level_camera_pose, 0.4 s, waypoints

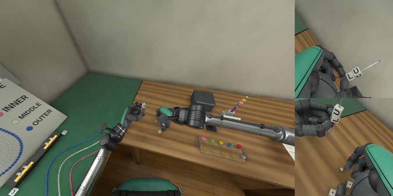R 61 446 252, -26 96 -8, -26 1 97, 16, tips 17 25 107, 17 67 108, 6 44 74, -10 40 66, -21 39 60. L -12 390 305, 95 -19 25, 26 -1 -97, 0, tips 18 -37 106, 19 -56 108, 7 -44 67, -10 -42 60, -22 -41 54. Base. Head 0 38. Camera 1281, 0 72 69, 100 0 0
R515612313474596492474501597016t500500500i500500500m500500500r500500500l500500500 L497597326595481525526499403000t500500500i500500500m500500500r500500500l500500500 B500500500 E500500

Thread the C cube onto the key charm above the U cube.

R517621309497600500474500597015t501501500m499500500r500500501l500501500 Lt500497498i500503499
